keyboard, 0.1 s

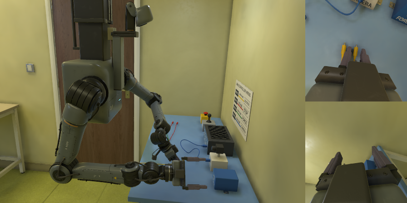R 213 517 818, 100 -3 -2, 2 89 -46, 94. L 170 695 1183, 61 79 4, 6 0 -100, 30. Base. Camera 720, 1 27 96, 100 -2 0

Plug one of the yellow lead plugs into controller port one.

-
